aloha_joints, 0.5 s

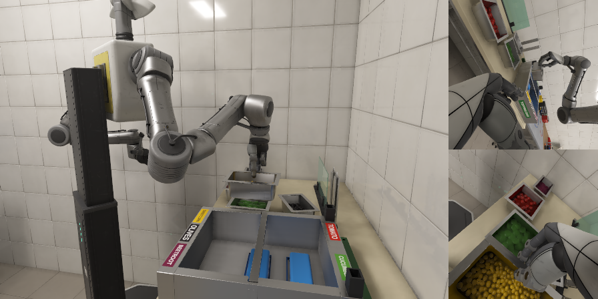R joints -22 47 19 139 65 -96 -21, 311 -462 206, -23 -22 -95, 68 66 -32, 0, tips 17 40 134, 25 55 134, 5 53 135, -11 46 60. L joints -38 28 -33 138 87 -60 33, 99 -17 214, -55 -80 24, -68 59 43, 104, tips 9 10 133, 25 -112 135, 6 -113 135, -11 -113 131. Torso joints 904. Base. Camera -319 -1154 490, 58 79 -21, 81 -59 -1
[-0.666, 0.488, -0.579, 2.413, 1.512, -1.046, 0.580, 1.00, 0.009, 0.010, 0.133, 0.025, -0.112, 0.135, 0.006, -0.113, 0.135, -0.011, -0.113, 0.131, -0.378, 0.828, 0.324, 2.421, 1.132, -1.677, -0.374, 0.00, 0.017, 0.040, 0.134, 0.025, 0.055, 0.134, 0.005, 0.053, 0.135, -0.011, 0.046, 0.060, 0.904, 0.000, 0.000, 0.000]

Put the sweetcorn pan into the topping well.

[-0.667, 0.488, -0.578, 2.414, 1.513, -1.045, 0.580, 1.00, 0.009, 0.010, 0.133, 0.025, -0.112, 0.135, 0.006, -0.113, 0.135, -0.011, -0.113, 0.131, -0.712, 0.735, 0.633, 2.454, 1.255, -1.630, -0.619, 0.00, 0.013, 0.065, 0.123, 0.022, 0.046, 0.130, 0.005, 0.040, 0.127, -0.011, 0.046, 0.060, 0.904, 0.000, 0.000, 0.000]
